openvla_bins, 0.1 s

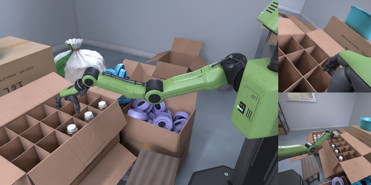R -337 77 1020, -14 83 55, -97 -23 11, 81, tips 15 -1 124, 24 94 126, 6 95 125, -10 40 66. Camera 1339, 0 -85 -53

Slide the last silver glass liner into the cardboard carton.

128 126 127 128 128 128 213 128 128 128 128 128 128 128 128 128 128 128 128
